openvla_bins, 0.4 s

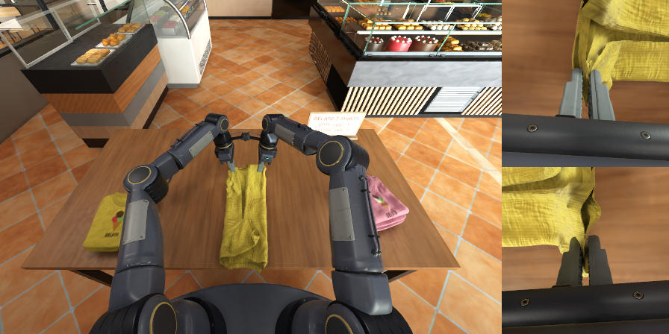R 39 5 876, -20 72 67, 0 -68 73, 6. L -78 4 879, 20 72 66, 0 68 -74, 6. Base. Head 0 49. Camera 1594, 0 -66 -75

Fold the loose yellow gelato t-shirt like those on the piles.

128 120 79 138 127 127 16 127 120 78 139 128 128 9 128 128 128 128 128
